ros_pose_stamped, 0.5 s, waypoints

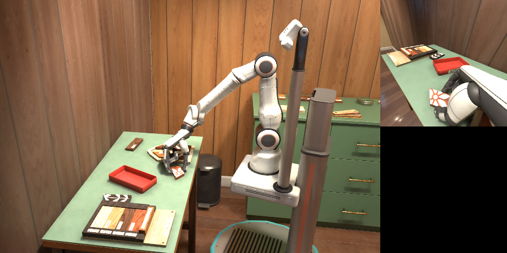R 417 287 24, -31 36 -88, 75 66 1, 26, tips 22 34 177, 22 99 178, 9 62 91, -14 59 81, -31 59 74. Base. Camera -209 1597 874, 36 -84 -40, -92 -40 1
pose: {position: {x: 0.4174, y: 0.2874, z: 0.0235}, orientation: {x: -0.397, y: -0.884, z: -0.105, w: 0.223}}
gripper: {position: 0.0257}
thumb: {thumb_x: 0.0216, thumb_y: 0.0338, thumb_z: 0.1767}
index: {index_x: 0.0216, index_y: 0.0992, index_z: 0.1779}
middle: {middle_x: 0.0090, middle_y: 0.0623, middle_z: 0.0914}
ring: {ring_x: -0.0139, ring_y: 0.0590, ring_z: 0.0813}
little: {little_x: -0.0307, little_y: 0.0587, little_z: 0.0735}
base: {forward: 0.0000, left: 0.0000, turn_left: 0.000}

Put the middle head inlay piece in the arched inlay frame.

pose: {position: {x: 0.4506, y: 0.2579, z: 0.0735}, orientation: {x: -0.298, y: -0.927, z: -0.067, w: 0.220}}
gripper: {position: 0.0115}
thumb: {thumb_x: 0.0226, thumb_y: 0.0464, thumb_z: 0.1744}
index: {index_x: 0.0226, index_y: 0.0876, index_z: 0.1760}
middle: {middle_x: 0.0090, middle_y: 0.0643, middle_z: 0.0894}
ring: {ring_x: -0.0149, ring_y: 0.0609, ring_z: 0.0793}
little: {little_x: -0.0305, little_y: 0.0590, little_z: 0.0724}
base: {forward: 0.0000, left: 0.0002, turn_left: 0.000}
